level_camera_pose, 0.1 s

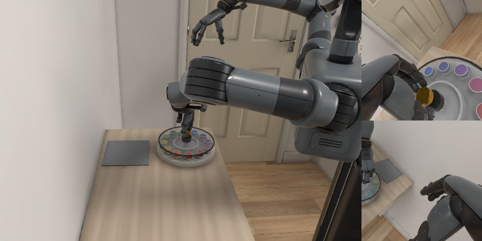R 130 298 1279, -1 100 0, -95 -1 -30, 96, tips 17 -13 122, 29 106 123, 6 107 125, -18 107 121. L 41 573 1008, -4 100 0, -24 -1 -97, 38, tips 17 -20 124, 26 -74 125, 6 -74 125, -13 -41 67. Base. Camera 666, 2 47 88, 100 -4 0
R533575570499600500405499470096t500500500i500500500m500500500r500500500 L510643502496600500476499403038t500500500i500500500m500500500r500500500 B500500500

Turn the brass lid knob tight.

L510643502496600500491500400038m500499500
